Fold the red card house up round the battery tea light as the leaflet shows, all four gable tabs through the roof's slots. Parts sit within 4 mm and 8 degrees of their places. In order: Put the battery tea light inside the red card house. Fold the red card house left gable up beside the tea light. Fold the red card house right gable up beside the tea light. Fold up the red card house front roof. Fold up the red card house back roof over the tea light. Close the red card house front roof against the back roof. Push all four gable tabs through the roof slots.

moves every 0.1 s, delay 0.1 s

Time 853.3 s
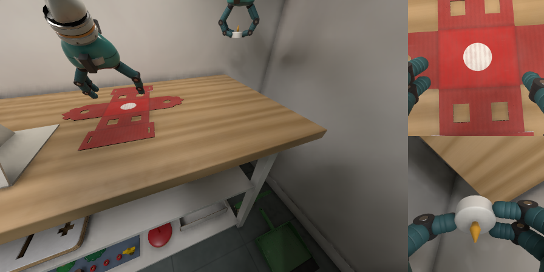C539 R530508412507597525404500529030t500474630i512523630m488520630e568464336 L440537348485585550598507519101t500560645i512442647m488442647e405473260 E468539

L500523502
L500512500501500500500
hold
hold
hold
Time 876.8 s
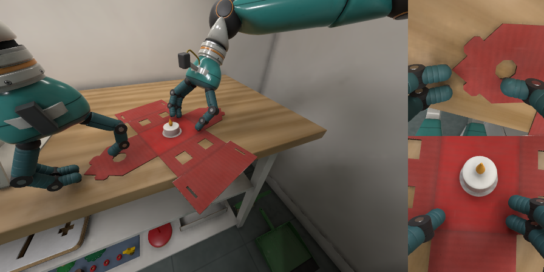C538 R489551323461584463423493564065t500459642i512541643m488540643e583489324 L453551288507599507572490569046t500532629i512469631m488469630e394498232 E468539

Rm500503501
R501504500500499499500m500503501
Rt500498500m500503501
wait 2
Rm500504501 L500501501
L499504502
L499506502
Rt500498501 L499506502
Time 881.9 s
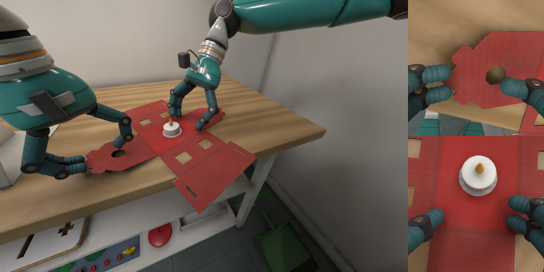C538 R489551323462585463423493563066t500458642i512541643m488540643e583489324 L454550292508599507573490568047t500533630i512469631m488469631e396497235 E468539

Rm500499500 L503492504501500499500
Rt500499500m500500501 L506484506502500498500
Rt500500501m500501500 L509476508503500497500m500505498
Rt500500501 L512471511505500495500i500501499
L515471514507500492500
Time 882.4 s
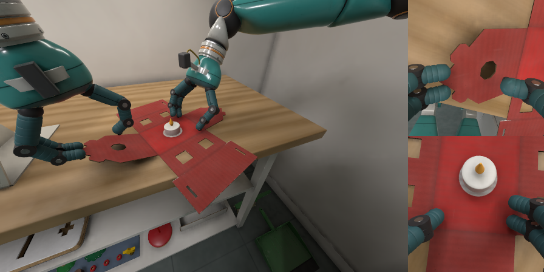C538 R489551323462585463423493563066t500458642i512541643m488540642e583489324 L456541294511599511572485567048t500533630i512468631m488468631e396494237 E468539

L517474516509500490500
L519476518511500488500m500505499
Rt500499500 L520483519511498487500
L518492520509494486500
Rm500500501 L514498518506490485500m500501501
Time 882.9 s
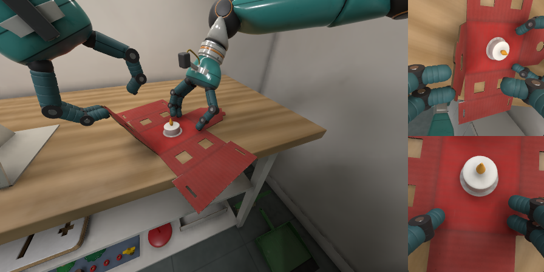C538 R489551323462585463423493563066t500458642i512541643m488541642e582489324 L466529304529592528565460564045t500533630i512469630m488472629e396493238 E468539

L508501515502484484500m500500501
L503502512499480485500m500499502
L501501510496480486500m500498501
L500500509494480486500m500498501
L500501509493479485500
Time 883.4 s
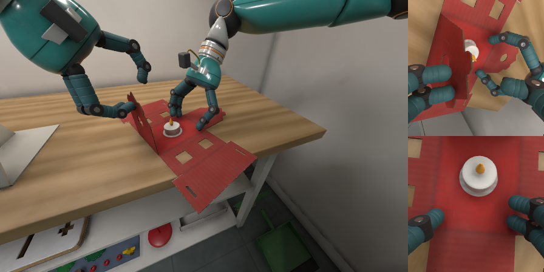C538 R489551323462585463423493563066t500458641i512541643m488540643e583489324 L469528311543581540524447582045t500533630i512469630m488471631e398504233 E468539

Rm500501501 L501502509493480485500m500499500
L501502508493480485500m500499500
L501503508492480485500m500499500
L502505509491481485500m500499500
L503506509491482485500
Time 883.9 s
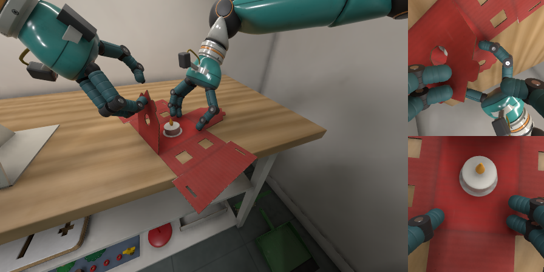C538 R489551323462585463423493563066t500458641i512541643m488540643e583489324 L470530315549575545481458589046t500533630i512469630m488469631e401510230 E468539

Rt500500501m500502500 L503507509491482485500
L505509509491482485500
L507512510490482484500
L508513511491484485500
Rt500499500 L509514510492486487500
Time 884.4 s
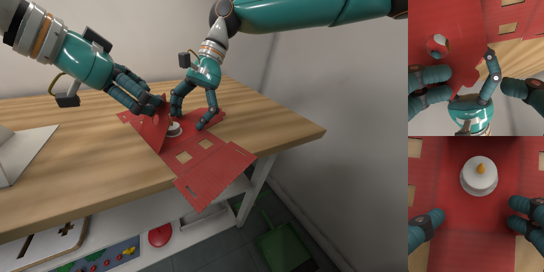C538 R489551323462585463423493563066t500458642i512541643m488541643e583489324 L473534321554568550443485581046t500533630i512469630m488469631e408519229 E468539

R500504499 L509513509494490490500
L507510507497494494500
L505508505499497497500
R500505499m500502501 L503506503
L502503502i500500501
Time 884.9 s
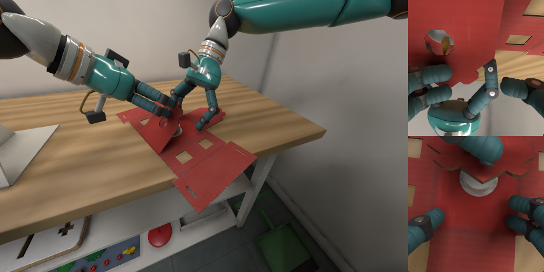C538 R489551323462585463423493563066t500458642i512541643m488541642e583489324 L477540324556564552432500573046t500533630i512469630m488469631e415524228 E468539

L501501502500499500500
Li500499501
hold
Rt500501500 L500501500
hold
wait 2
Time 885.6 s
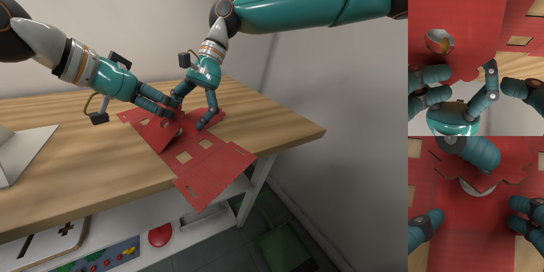C538 R489551323462585463423493563066t500458641i512541643m488541643e583489324 L477540325555564553431500573047t500533630i512469631m488469631e416525228 E468539

L499501501
hold
hold
hold
hold
Rm500503501
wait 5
Rt500500501
hold
hold
R500504499
hold
hold
Li500501500
hold
hold
Rm500502500
Rt500500499
hold
hold
hold
R500505499
hold
Rt500500501
L500501500
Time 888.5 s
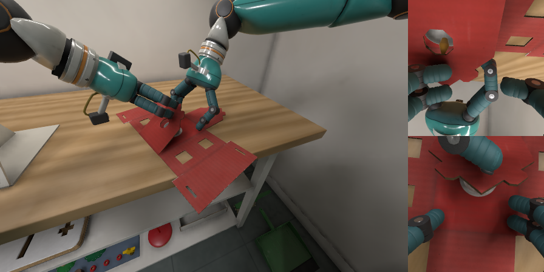C538 R489551323462585463423493563066t500458641i512541643m488541642e583489324 L477540325555564553431500573046t500532630i512469631m488469631e416525228 E468539

hold
hold
Li500499500
R500504499 Li500499499
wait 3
Rt500499501
hold
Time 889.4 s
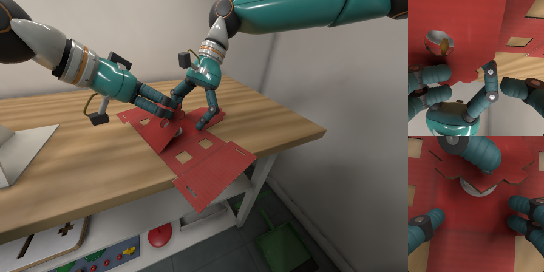C538 R489551323462585463423493563066t500458642i512541643m488542643e583489324 L477541325555564553431500573047t500532630i512469630m488469631e416525228 E468539

hold
Rm500501501
hold
hold
Rt500499500 Li500500501
Rm500501500
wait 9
Rm500501500
Rm500500501 L500500500500501500500
Rm500500501 L496495497500504505500
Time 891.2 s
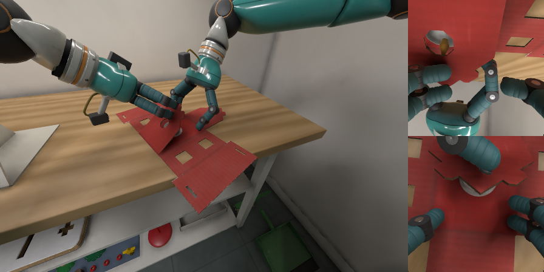C538 R489551323462585463423493563067t500458642i512541643m488541643e583489324 L477541325556564553431500573047t500532630i512469631m488469631e416525228 E468539

Rm500500501 L492489493501508510500
Rm500500499 L491485491502513516500
Rm500500499 L492485490503517520500t500498500i500504500m500504500
L494487491503521522500t500496500i500505500m500505500
Rt500499500 L495490491503523522500i500505500m500505500
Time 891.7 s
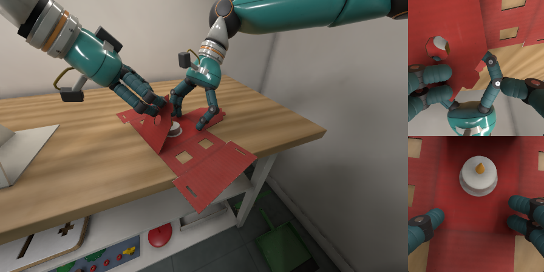C538 R489551323462585463423493563066t500458642i512541643m488541642e583489324 L473534320547576544452481586044t500532630i512470631m488470631e410516233 E468539

Rm500500501 L496493491502524522500t500494500i500505500m500505500
R500505498 L497496489501525521500i500505500m500505500
L499498490500526520500i500505500m500505500
R501505498 L500500491499527519500t500497500i500505500m500505500
L500502491497527518500i500505500m500505500
